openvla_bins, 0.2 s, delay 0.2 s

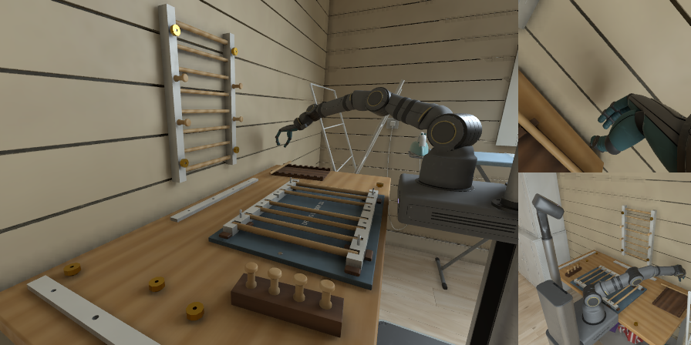R 113 -141 1261, -24 91 34, -88 -35 33, 22, tips 11 22 104, 18 57 105, 3 56 105. Base. Camera 309, 0 -97 -24

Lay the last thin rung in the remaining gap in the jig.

127 156 135 128 128 128 10 129 140 124 127 121 126 128 124 126 128 128 128
